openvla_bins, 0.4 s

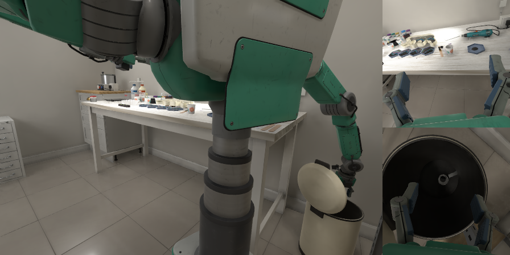R 810 363 989, 7 88 47, 96 8 -28, 85. L -193 -254 733, 45 -1 89, 89 10 -45, 116. Base. Camera 974, 1 -97 -23

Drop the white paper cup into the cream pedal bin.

129 87 119 128 128 128 188 128 128 128 128 128 128 255 128 128 128
